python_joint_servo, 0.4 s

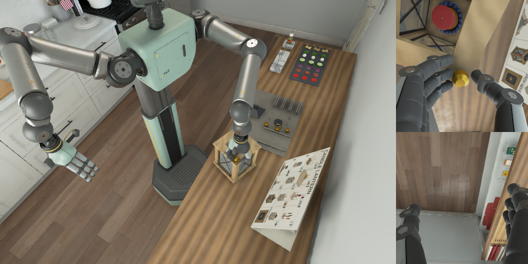R joints 41 138 -49 121 -72 30 67, 201 -593 423, 1 0 -100, 91 41 1, 126, tips 0 -75 145, 23 74 147, 0 74 147, -23 74 147. L joints 95 -2 -108 69 -74 11 -10, 561 -50 221, 0 0 -100, 99 15 0, 26, tips 0 23 145, 23 -21 147, 0 -21 147, -23 -21 147. Torso joints 927. Base. Camera 864 -557 1188, -45 40 -80, 72 69 -6
right.servo_j([0.712, 2.415, -0.858, 2.115, -1.262, 0.530, 1.165])
right.gripper.move(0.126)
right.move_thumb(0.000, -0.075, 0.145)
right.move_index(0.023, 0.074, 0.147)
right.move_middle(0.000, 0.074, 0.147)
right.move_ring(-0.023, 0.074, 0.147)
left.servo_j([1.653, -0.043, -1.888, 1.200, -1.295, 0.186, -0.168])
left.gripper.move(0.026)
left.move_thumb(0.000, 0.023, 0.145)
left.move_index(0.023, -0.021, 0.147)
left.move_middle(0.000, -0.021, 0.147)
left.move_ring(-0.023, -0.021, 0.147)
torso.move(0.927)
base.move(0.000, 0.000, 0.000)

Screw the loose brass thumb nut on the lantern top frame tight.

right.servo_j([0.715, 2.409, -0.867, 2.118, -1.258, 0.521, 1.169])
left.servo_j([1.644, -0.046, -1.882, 1.211, -1.299, 0.173, 0.770])
left.move_index(0.023, -0.020, 0.147)
left.move_ring(-0.023, -0.021, 0.146)
torso.move(0.931)
